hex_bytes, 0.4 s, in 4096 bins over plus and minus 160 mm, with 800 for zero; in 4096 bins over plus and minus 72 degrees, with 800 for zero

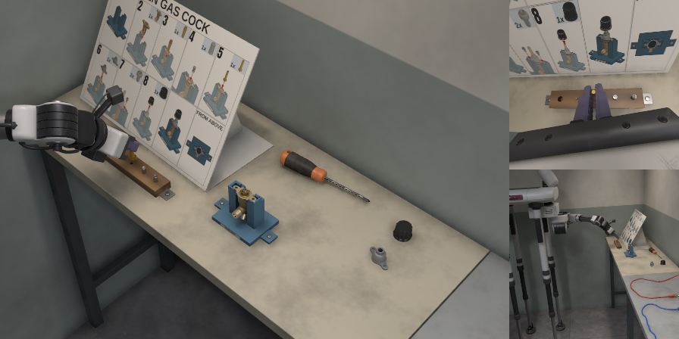R -250 952 1064, 38 72 57, 83 0 -55, 6. Base. Camera 1025, 0 69 72, 100 1 0

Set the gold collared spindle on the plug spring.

942BFC6D77977F5863F75800800800
